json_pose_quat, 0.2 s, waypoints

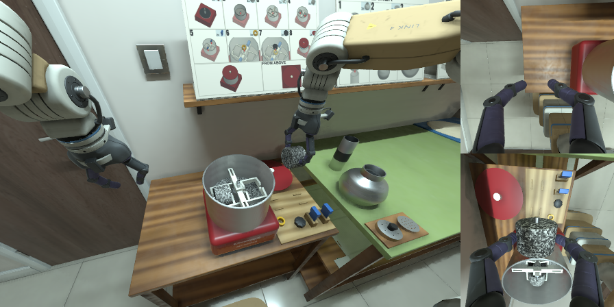R 442 -323 306, 1 -1 -100, -100 -2 -1, 61, tips 0 -41 146, 0 37 146. L 420 162 326, 24 2 -97, 3 -100 -2, 35, tips 0 26 146, 0 -26 147. Base. Head -14 38. Camera 112 -22 616, 76 -19 -62, -24 -97 0
{"right": {"position": [0.442, -0.323, 0.306], "rotation": [0.001, 0.716, -0.698, 0.005], "gripper": 0.061, "thumb": [0.000, -0.041, 0.146], "index": [0.000, 0.037, 0.146]}, "left": {"position": [0.420, 0.162, 0.326], "rotation": [0.011, -0.993, -0.012, -0.120], "gripper": 0.035, "thumb": [0.000, 0.026, 0.146], "index": [0.000, -0.026, 0.147]}, "base": [0.000, 0.000, 0.000], "head": [-0.245, 0.663]}

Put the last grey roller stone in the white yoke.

{"right": {"position": [0.439, -0.275, 0.336], "rotation": [0.002, 0.717, -0.697, 0.004], "gripper": 0.047, "thumb": [0.000, -0.003, 0.134], "index": [0.000, -0.015, 0.122]}, "left": {"rotation": [0.010, -0.993, -0.012, -0.120], "gripper": 0.036}, "head": [-0.244, 0.663]}
